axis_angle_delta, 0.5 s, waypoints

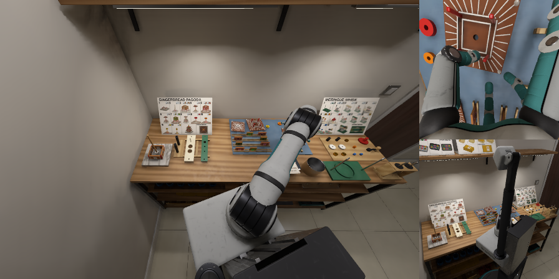R 439 -663 942, 8 -27 -96, -26 92 -28, 60, tips 0 -38 147, 112 -37 129, 22 31 147, -23 31 147, -112 -36 129. Base. Camera 13 156 1761, 58 -21 -79, -35 -94 0

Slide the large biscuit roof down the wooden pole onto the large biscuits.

position: -0.1 0.1 -5.2; gripper: 6.1; thumb: 0.0 0.0 0.0; index: 0.0 0.0 0.0; middle: 0.0 0.0 0.0; ring: 0.1 0.0 0.0; little: 0.0 0.0 0.0
base: 0.0 0.0 0.0
